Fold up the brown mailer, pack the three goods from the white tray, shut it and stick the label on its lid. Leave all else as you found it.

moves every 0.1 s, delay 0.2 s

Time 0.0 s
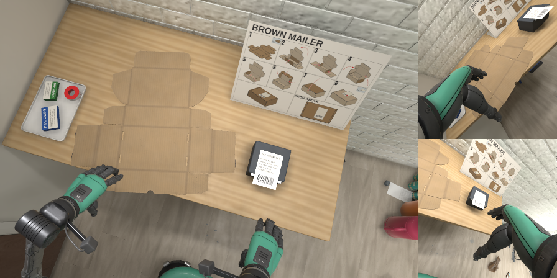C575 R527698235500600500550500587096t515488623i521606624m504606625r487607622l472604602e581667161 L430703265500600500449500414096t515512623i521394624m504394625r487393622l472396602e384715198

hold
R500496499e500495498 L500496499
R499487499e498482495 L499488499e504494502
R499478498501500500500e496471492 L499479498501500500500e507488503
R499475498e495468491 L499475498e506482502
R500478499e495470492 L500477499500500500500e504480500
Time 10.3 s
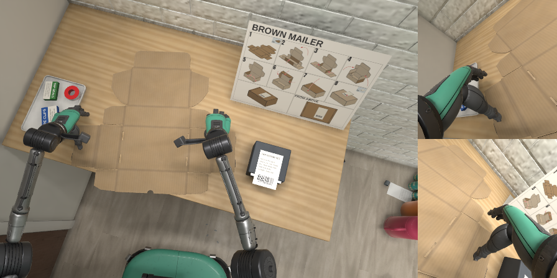C575 R503736318500600493504507600096t515488623i521606624m504606625r487607622l472604602e528706218 L396736322500600493496493400096t515512623i521394624m504394625r487393622l472396602e368708223

R510524497 L510521497
R511527496 L511524496
R507521497 L508519497
R504516499 L504515498
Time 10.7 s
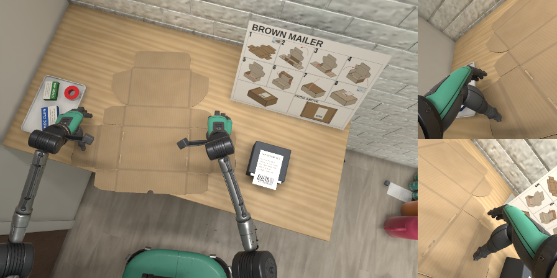C575 R506743317499600493503507600096t515488623i521606624m504606625r487607622l472604602e530709216 L398742322500600493496493400096t515512623i521394624m504394625r487393622l472396602e369711222

R501512499 L501511499
R500509500 L500509500
R500508500 L500508500
L500505500
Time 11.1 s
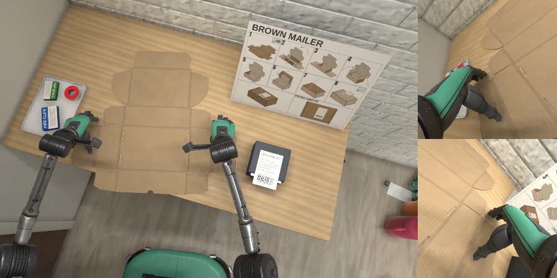C575 R507749317499600493503507600096t515488623i521606624m504606625r487607622l472604602e530711215 L400748321500600493496493400096t515512623i521394624m504394625r487393622l472396602e369713221

L500503499
hold
R500501500
R500501499 L500502499
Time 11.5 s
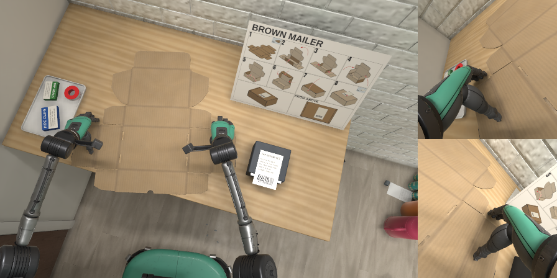C575 R507751317499600493503507600096t515488623i521606624m504607625r487607622l472604602e529711214 L400749321500600494496494400096t515512623i521394624m504394625r487393622l472396602e369713221

R500501495 L500502494
R499502489 L499502489
R499502485499501500500 L499502486
R499502482m500497501 L500502485499501500500
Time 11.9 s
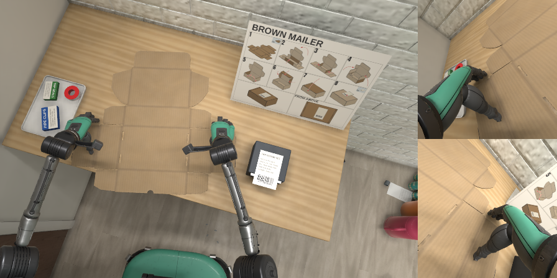C575 R507751315499600494503506600096t515488623i521606624m504608625r487607622l472604602e531713213 L400749320500600494496494400096t515512623i521394624m504391625r487393622l472396602e368714219

R499502476499503500500m500496501 L500502486499503500500m500504501
R498502470499505500500m500496501 L500502486498505500500m500505501
R498502465499506500500m500495501 L501501486498506500500m501505502
R497502463498506500500 L501501486498506500500m501506502
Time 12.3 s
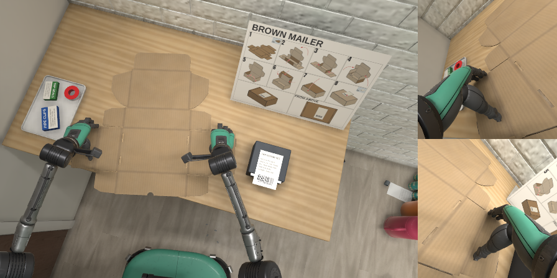C575 R507751307499600494507506600096t515488623i521607624m504609625r487607622l472604602e536719206 L400749314499600495494495400096t515512623i521394624m504391625r487393622l472396602e364715215

R497502462498506501500 L501502487499507500500
R497502462498506501500m500496501 L501502487499507500500
R498502462498507500500i500499500m500495501 L501502487498507499500
R497502463498507500500e511508480 L501502487498507500500m500505501
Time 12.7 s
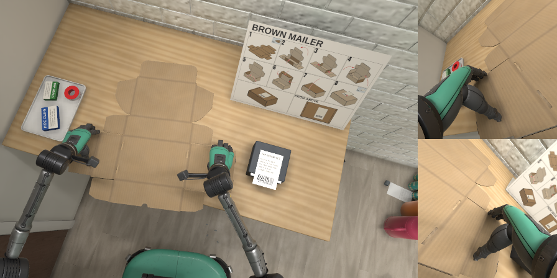C575 R506751292499600495515505599096t515488623i521606624m504607625r487607622l472604602e541726196 L400749309499600495484495401096t515512623i521394624m504393626r487393622l472396602e360716212

R497502465498506500500 L501502488498506500500
R498502468498505501500 L501502488498505500500
R498501476498504501500 L500501489499504500500
R498498485 L499498491m501505500
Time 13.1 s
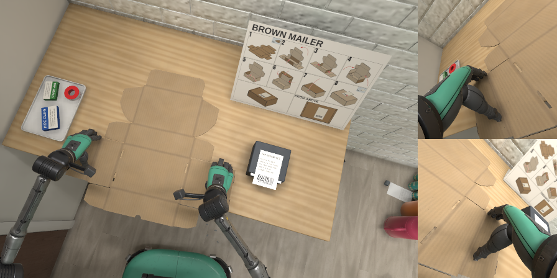C575 R504751277499600495524505597096t515488623i521605624m504606625r487607622l472604602e545729187 L401749304498600494476494403096t515512623i521394624m504393626r487393622l472396602e357716208

R499491494498501500500 L499491496
R500482499 L500481501m500502500
R500470499m500502500 L500470500m500497500
R499465497499500500500m500503499 L500465497m500496500
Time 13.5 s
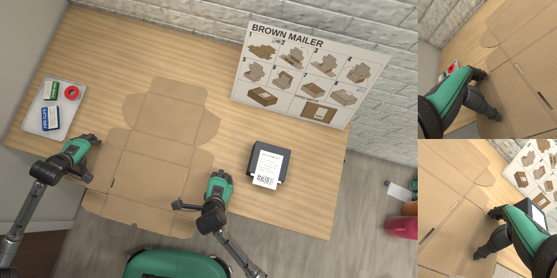C575 R504749272498600494527506596096t515488623i521605624m504603626r487607622l472604602e546729187 L400747301498600494473494404096t515512623i521394624m505398626r487393622l472396602e355715208

R499476497m500503499 L499476497
L500490499
Rm500501500 L500499500
R501500501
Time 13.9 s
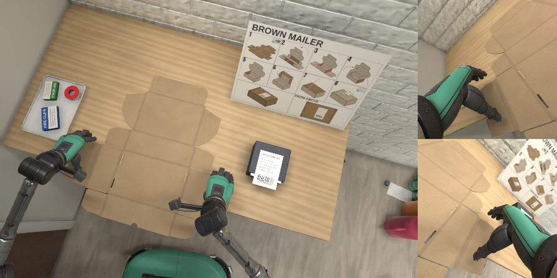C575 R503738271498600493527507596096t515488623i521605624m504606625r487607622l472604602e545727191 L400736301498600494473494404096t515512623i521394624m504394626r487393622l472396602e355712210

hold
hold
B500503496
B499512483
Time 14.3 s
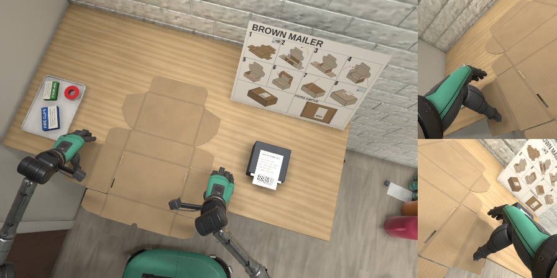C575 R504738271498600493527507596096t515488623i521605624m504607625r487607622l472604602e545727191 L400736301498600494473493404096t515512623i521394624m504394626r487393622l472396602e355712210

B498524465
B498535450
B498543440
R497499500 B498546434
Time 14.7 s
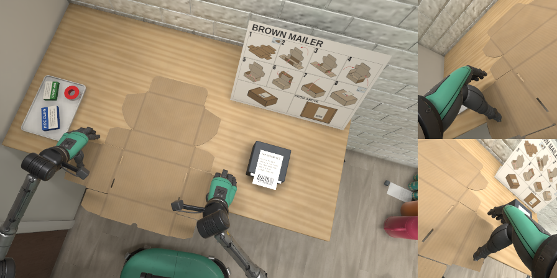C575 R506738268497600493534507594096t515488623i521605624m504607625r487607622l472604602e539727183 L405736304497600494466493406096t515512623i521394624m504394626r487393622l472396602e351712219

B498545435
B499539443
B499530457
B499518474
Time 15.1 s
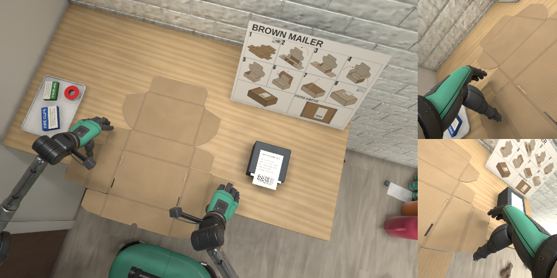C575 R506737259497600494548507587096t515488623i521605624m504607625r487607622l472604602e529727172 L413736312497600494452493413096t515512623i521394624m504394626r487393622l472396602e348712234

hold
hold
hold
hold
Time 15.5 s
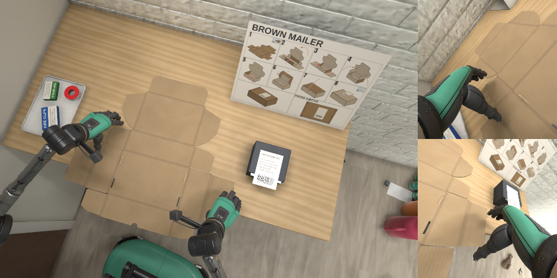C575 R507738255496600494556507583096t515488623i521605624m504607625r487607622l472604602e522727166 L418736316496600494444493417096t515512623i521394624m504394626r487393622l472396602e347712244

hold
hold
hold
hold
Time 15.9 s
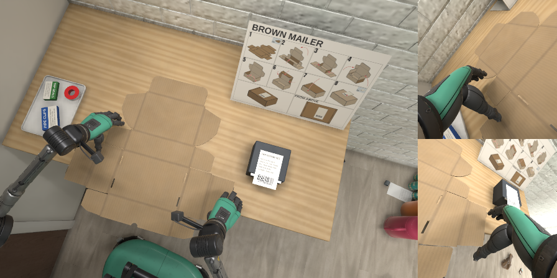C575 R507738255496600494556507583096t515488623i521605624m504607625r487607622l472604602e522727166 L418736316496600495444493417096t515512623i521394624m504394626r487393622l472396602e347712244

hold
hold
Ri500501500
Rt514509502i501506498m500502500
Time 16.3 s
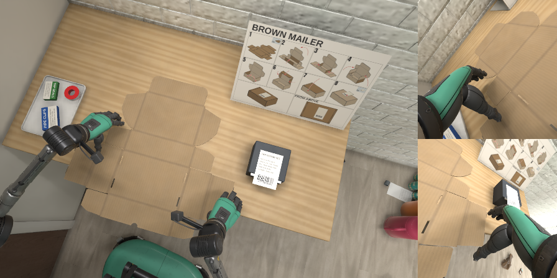C575 R508738255496600494556507583096t515488623i521605624m504607625r487607622l472604602e522727166 L419736316496600495444493417096t515512623i521394624m504394626r487393622l472396602e347712243

Rt545536498i502517492m500513498r499506498l499501499
Rt559565481i504529481m500523494r498516493l497504498
Rt540585461i504529478m500534485r496530483l493511492
Rt500580454i503517485m500528484l490519483
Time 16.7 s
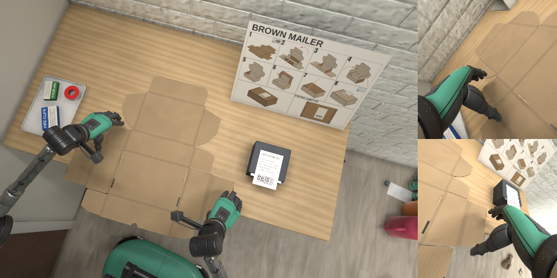C575 R508738255496600494556507583093t548509624i523618619m504615624r487611620l472604602e522727166 L418736316496600495444493417096t515512623i521394624m504394626r487393622l472396602e347712243

Rt480551470m501520484r497519485l492513488
Rt480523488i501503496m501510490r499509491
Rt489508497i501503496r499506494l498502497
R499500499500499500500t494503499m500502498l499500499 L499499500500499500500t500498501i500502501m500502500r500502500l500501501
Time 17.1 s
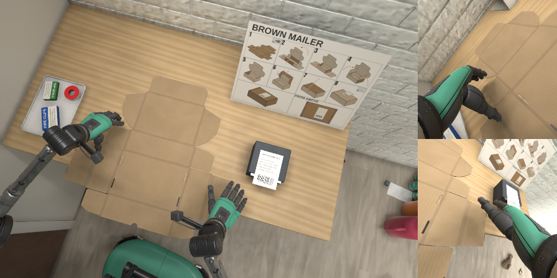C575 R508738255496600494556507583031t564599576i526640601m504650605r483641601l462620589e522727166 L418736316496600495444493417096t515512623i521394624m504394626r487393622l472396602e347712243

R488503491502492500500 L496496506497491500500t500493501i500508501m500507499r500508500l500505503
R476506483504484499500l499503496 L492492512494482501500t500488501i500511501m500511499r500512500l500508504
R469507478506480499500 L489490515493477501500t500486501i500512500m500512500r500512500l500508504
R469508479506479500500 L489489516493476501500i500512500m500513501r500512500l501508504
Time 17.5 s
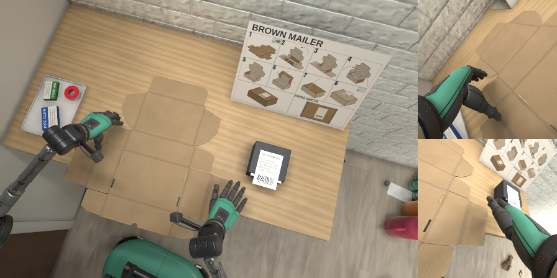C575 R504739253497600496549505587029t556604575i527643597m505653602r482645597l461619590e522728161 L417735318497600491452491413094t515509624i521401625m504399625r488399622l472399604e349711245

R470508480506479500500 L489489516493476501500i500512500m499512500r500512500l501508503
R471508482505480500500 L488490516493476501500i500512500m499512500r500512500l500509502
R471508484505480500500 L488490516493476501500t500499498i500505500m500505500r500505500l500512501
R471509486505479500500 L488490515493477501500t500493499i500505500m500505500r500505500l500505500
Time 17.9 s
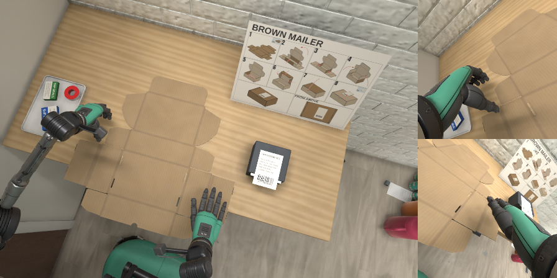C575 R491742245498600504521497598029t556604575i527643597m505653602r482645597l461620589e524730149 L413731324500598480485480403064t515495626i521416625m504415625r488415622l473410609e356708250

R471509487506479500500 L489490515493477501500t500490500m500504500r500504500l500503500
R472508488506479500500 L489491515493477500500t500498500m500502500r500503500l500502500
R473508490506479500500 L492494515493478496500t501485499i500510499m500506499
R475509491505480500500 L495499514494481491500t500497500i500501500m500501500
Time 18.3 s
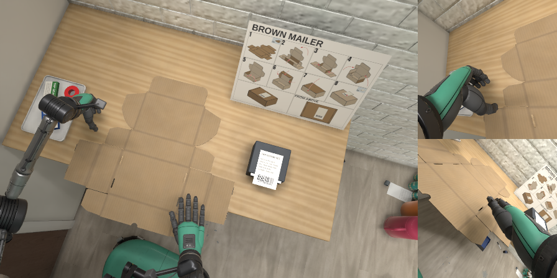C575 R479746240497599511490489599029t556604575i527643597m505653602r482645597l461620589e526728141 L408726330508595471518470406051t515488624i521423625m504422625r488422622l472418609e364702255

R482511490504479501500 L499503513495483486500t500494500i500501500m500501500
R490513488503478501500 L500506513496483483500t499502500i500495500m500498500
R496515487502478501500 L502507512496484482500i500497500
R499516488501478501500 L502507511496484482500
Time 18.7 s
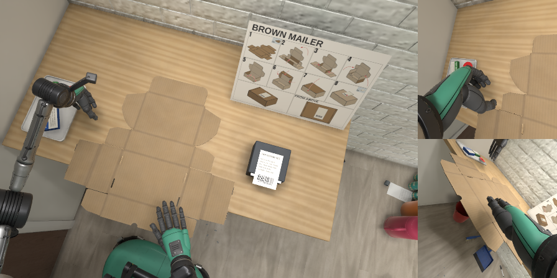C575 R470750236493598516460482590029t556604575i527643597m505653602r482645597l461620589e529725137 L407726336532589467537456418042t516482624i521426625m504424625r488422622l473420609e368699257

R500516490501480501500 L502507512496484481500
R500517492501482501500 L503508512497484481500
R500517495500488501500 L503508511497484481500
R500517499500494501500 L503508511496484482500
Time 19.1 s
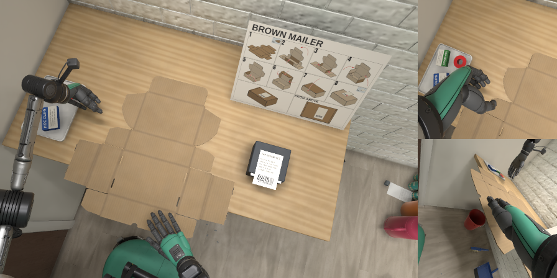C575 R469757231487598515435480573029t556604575i527643597m505653602r482645597l461620589e535719135 L410728342561574472540440431045t515483624i521423625m504423625r488422622l473420609e369701257

R500517501 L503508511496484482500
R501518501500499500500 L504508511496483481500
R501518501m500499501 L504508510496483481500
R500518501m499499502r500501499 L503508510497484482500
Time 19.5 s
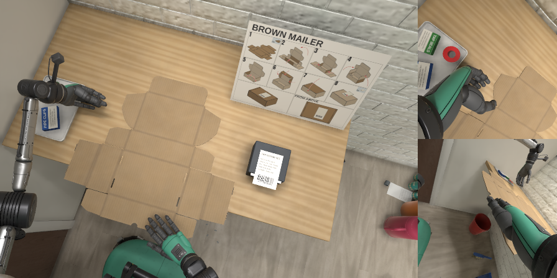C575 R469763230485598514429479567030t556604575i527643597m505653601r482645597l461620589e534719135 L412731346581556483538428442045t515483624i521423625m504423625r488422622l473420609e370703256

R500512501m499499502r500501499 L502506507498490489500
R500505500m500500501 L501502502499496496500
Rl500503496
Rr500498502
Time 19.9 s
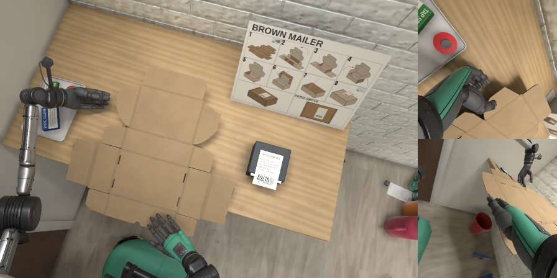C575 R469770231485598515429479567029t556604575i527643597m504653602r482647596l461621588e533721135 L414733351594534499530416454045t515483624i521423625m504423625r488422622l473420609e370707254

R500500500m500501498l499503496 L500500500
Rr500499501l500500499 L502500500t500497500i500503500m500502500r500503500l500502500
Rm500500499r500498501l500499500 L513500497t500495500i500505500m500505500r500505500l500504500
Rm500499501r500498502 L524500494i500505500r500505500l500504500
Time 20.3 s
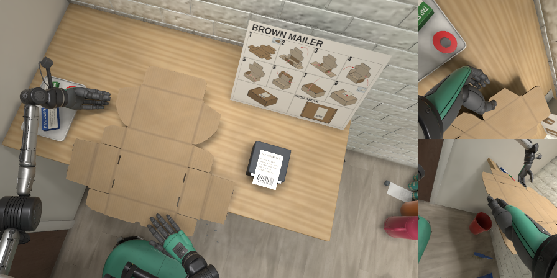C575 R469770231485598515429479567030t556604575i527643597m504654602r482646596l461621587e533721135 L414733351594534500530416454045t515483624i521423625m504423625r488422622l473421609e370707254

Rr500498502l499502497 L528500492t500496500i500505500m500504500r500505500l500504500
Rr500497502l499503496 L526499493t500496500i500505500m500504500r500505500l500504500
Rr500498502l499504495 L518500495t500496500i500505500m500504500r500505500l500504500
Rr501497503 L510500497t500496500i500505500m500504500r500505500l500505500
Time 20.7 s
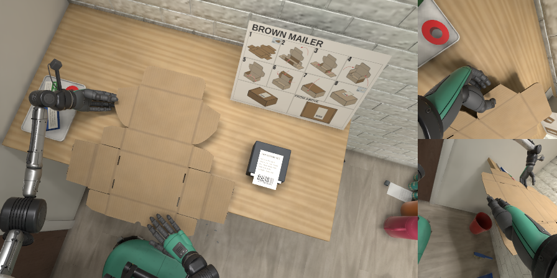C575 R469770231485598515429479567029t556604575i527643597m504653602r482645597l461620589e533721135 L423733348594534500530417454033t515478624i521430625m504429625r488429622l472426609e374711252

Rr500498502 L504500499t500496500i500505500m500504500r500505500l500505500
Rr500498503 Lt500496500i500505500m500504500r500505500l500505500
Lt500496500i500505500m500504500r500505500l500506500
R500499500r500498503 Lt500496500i500505500m500504500r500505500l500506500
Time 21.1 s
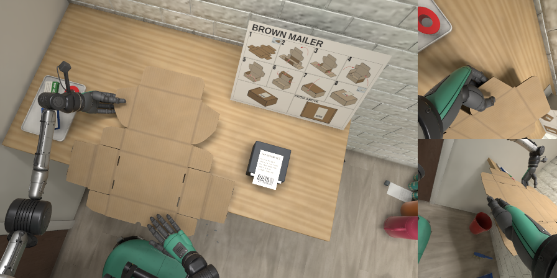C575 R469770231485598515429479567029t556604575i527643597m504653602r483643598l461621588e533721135 L427733347594534500530416454023t515473624i521436625m504434625r488435622l472432609e375711252

R497495503r500500501 L499499500501500499500t500496500i500505500m500504500r500505500l500506500
R494489507r500501499 L499498499502500499500t500495500i500505500m500505500r500505500l500506500
R488478514500501500500 L499498499503500499500t500495500i500506500m500505500r500505500l500506500e494504497
R485469521500503500500r500502497 L500498499503500499500t500495500i500501500m500505500r500505500l500506500
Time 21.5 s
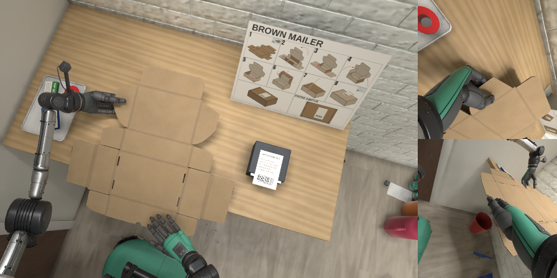C575 R468769232485598514429479567029t556604575i527643597m504653602r483644599l461621588e532722137 L427733347594533500529417453012t515468624i521442626m504439625r488442622l472439610e374712251

R486472530501507501500r500503496 L499498499503500500500t500495500i500499500m500505500r500505500l501505500
R489481537501511501500 L500498499503500499500t500495500m500505500
R492487542501515501500 Lt500494500m500505500
R494490544502516501500r499503497 Lt500496499i500505499m500500499r500502500l500502500
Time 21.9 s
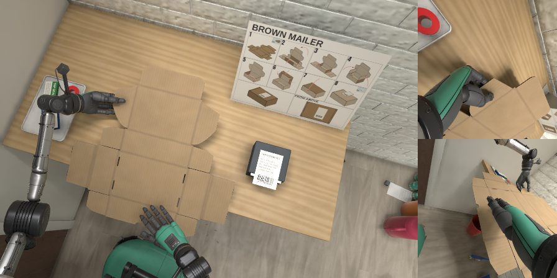C575 R463758242485598516434478572029t556604575i527643597m504653602r483642601l461621587e527727148 L427732347595532502529419449003t515462625i521443626m504446625r488448622l472446610e373714250

R495495541502515501500 L500499500501500500500t500491496i500509497m500501498
R495500535502513500500r499503496 Lt501485493i499512495m501503497
R497508523501509500500r500502497 Lt501484493
R499515512501504500500r500500499 Lt501484494i499510496m500504499r500502499
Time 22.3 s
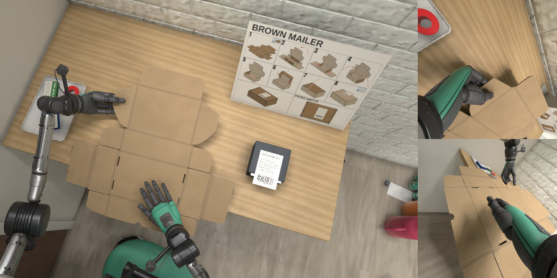C575 R460755260488597520451477584029t556604575i527643597m504653602r482645598l461621587e517732159 L427732347595532502528419448000t516461624i521445626m504447624r487450622l473449610e372715249

R500521505r500499501
R501522503 Lr501503498
R501523502
R501524501 Lr501504498l501502499
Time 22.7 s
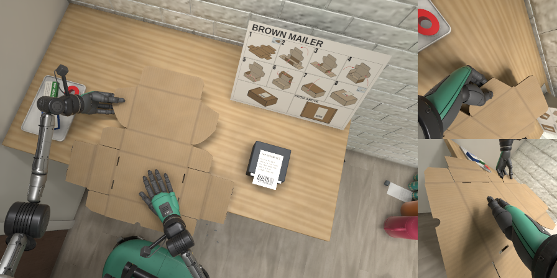C575 R460761265489597522456476586030t556604575i527643597m504654601r482646596l461621587e514734160 L427732347595532502528419448000t515460624i521445625m504447625r487450622l472449610e372715249

R500519500l500501498
Rr500496505
R500511499l500501498 Li500507498
Rm500495506r501495506 L499499501
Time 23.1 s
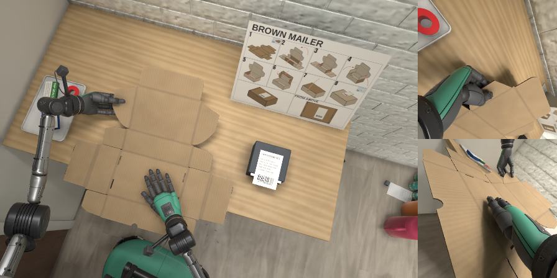C575 R460766266488596526456471585033t556604575i527645594m504657597r482648593l460622586e514735158 L427732346595532502528420448000t515460624i521447625m504447625r487448622l472448610e373715249

Ri500497504m500494507l499501498
Rr501494507l499501498 L498497499501500499500
Ri499496505m500494507r501493508l499501497 L494486491511501496500
Rm500492510r501493508 L489475480522501493500
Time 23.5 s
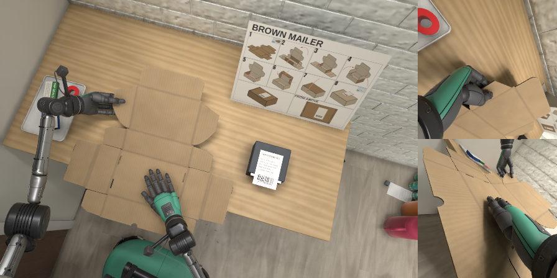C575 R460766266488596527456471585033t556604575i527645594m504657597r482648594l460622586e514735158 L427732346595531502528420447000t515460624i521447625m504447625r487448622l472448610e372716249

Ri499496505m500491510r501492509 L487470471527503490500
R501509498494501498500i499495505m500492509l499502496 L488470468527507487500
Rm500491510r501492509 L489474467527510486500
Ri499496505l500502497 L490479465527511486500
